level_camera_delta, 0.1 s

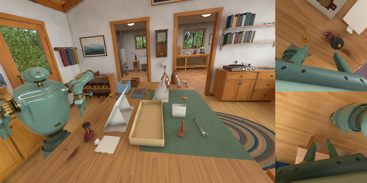R -834 436 559, 0 100 0, -37 0 93, 33. L -459 436 781, -1 100 0, 20 0 -98, 82. Base. Camera 630, -3 36 93, 100 8 0

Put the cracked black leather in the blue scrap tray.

R500500500500500500500 L524512454499500499500 B500500500
